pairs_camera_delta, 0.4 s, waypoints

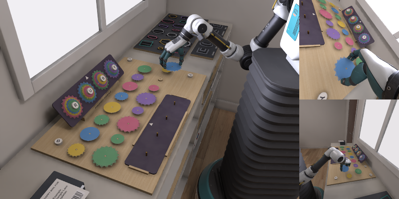R 113 -175 1323, -4 80 60, -94 17 -29, 72, tips 14 3 125, 24 90 125, 7 92 125, -10 43 56, -22 41 51. Base. Camera 756, 2 -79 -61

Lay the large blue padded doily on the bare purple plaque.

position x=+9 y=-3 z=+2 rotation rx=-0.1 ry=+0.2 rz=-0.2 grip=-15 thumb thumb_x=+1 thumb_y=+17 thumb_z=+0 index index_x=+0 index_y=-7 index_z=+0 middle middle_x=+0 middle_y=-9 middle_z=-1 ring ring_x=+0 ring_y=+0 ring_z=+0 little little_x=+1 little_y=-1 little_z=+1
